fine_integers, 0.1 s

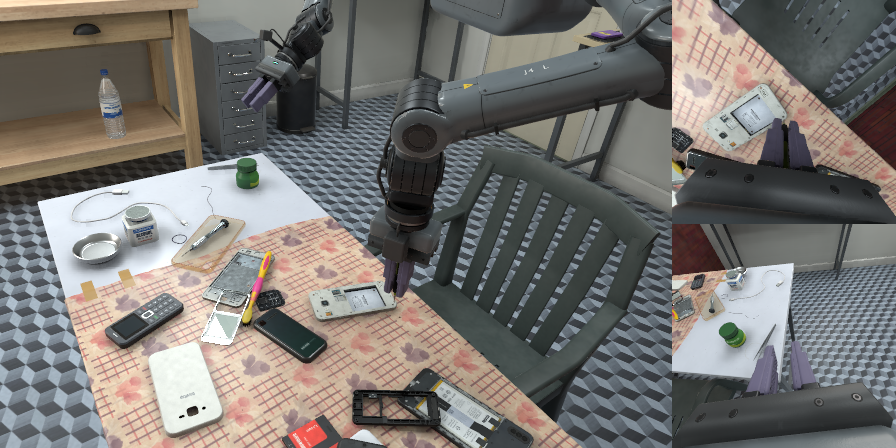R 454 -265 120, 77 28 -58, 35 -94 0, 22. L 415 373 53, 0 0 -100, -62 79 0, 10. Base. Camera 782 882 579, -37 -74 -56, -91 41 5
45387,-26480,12004,-26109,-4734,-13565,2200,41492,37341,5295,-10235,29693,-17,974,0,0,0

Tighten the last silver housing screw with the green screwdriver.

45394,-26472,12005,-26089,-4753,-13567,2200,41531,38549,5395,-10240,29692,-13,0,1,0,0
